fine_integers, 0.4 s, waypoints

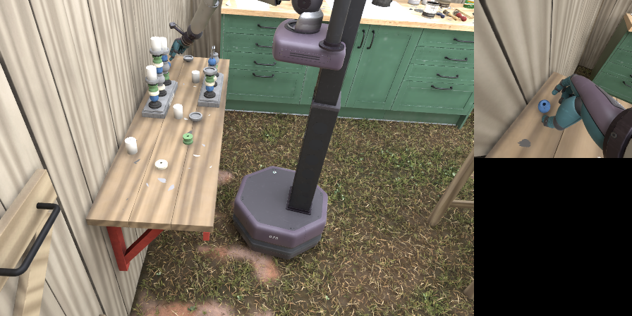R 735 -235 870, 47 22 -85, 42 -91 -1, 35, tips 15 13 124, 15 81 125, 7 43 74, -10 40 66, -21 39 60. Base. Camera -2 1367 1625, 16 -75 -64, -97 -25 6
73526,-23506,87021,-28442,-6172,-8033,3454,1492,1277,12440,1519,8119,12533,658,4341,7391,-977,4022,6593,-2149,3876,5967,0,0,0

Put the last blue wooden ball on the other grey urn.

75199,-23740,83864,-28571,-5826,-8185,3496,1502,1282,12442,1522,8136,12535,660,4342,7401,-982,4108,6608,-2128,3872,5973,16,-4,1
